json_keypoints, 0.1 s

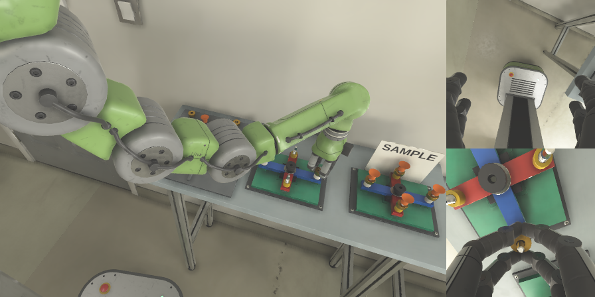R 385 -630 72, -1 0 -100, 85 -52 0, 0, tips 19 -2 146, 18 6 145, -18 4 145, -18 -3 145. L 416 94 168, 0 0 -100, 17 -98 0, 126, tips 18 74 147, 18 -74 147, -18 -74 147, -18 74 147. Base. Camera -157 -431 721, 67 10 -74, 15 -99 0
{"right": {"points": [386.0, -629.5, 191.5, 376.6, -624.7, 71.6, 393.6, -635.1, 71.5], "thumb": [19.4, -2.4, 145.6], "index": [18.4, 5.6, 145.3], "middle": [-18.4, 3.5, 145.4], "ring": [-18.4, -2.5, 145.5]}, "left": {"points": [415.7, 93.5, 288.3, 428.2, 21.7, 168.2, 402.9, 165.6, 168.4], "thumb": [18.4, 74.0, 146.6], "index": [18.4, -74.1, 146.5], "middle": [-18.4, -74.1, 146.5], "ring": [-18.4, 74.1, 146.5]}, "base": [0.0, 0.0, 0.000]}

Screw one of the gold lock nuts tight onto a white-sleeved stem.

{"right": {"points": [385.8, -629.6, 191.4, 379.8, -621.2, 71.4, 389.7, -638.6, 71.4], "thumb": [18.4, 7.5, 140.5], "index": [18.4, -7.3, 138.9], "middle": [-18.4, -10.7, 138.1], "ring": [-18.4, 12.4, 138.3]}}
